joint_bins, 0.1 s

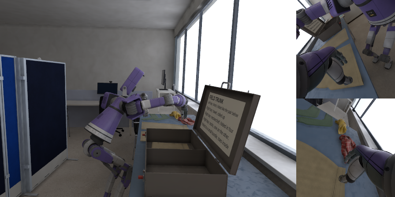R joints -36 145 60 62 125 -45 -20, 705 -199 93, 0 0 -100, 82 58 0, 50, tips 15 14 124, 21 79 126, 4 80 125, -12 80 122. L joints 109 50 -61 106 116 -89 -57, 438 128 93, 0 0 -100, 41 91 0, 50, tips 15 -14 124, 21 -79 125, 4 -80 125, -12 -80 122. Torso joints 283. Base. Camera -756 -1610 543, 58 81 -12, 82 -58 3

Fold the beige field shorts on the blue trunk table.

126 128 128 128 128 130 127 134 128 128 128 128 128 128 128 128 128 128 128 128 126 128 127 128 126 129 127 134 128 128 128 128 128 128 128 128 128 128 128 128 128 128 128 128
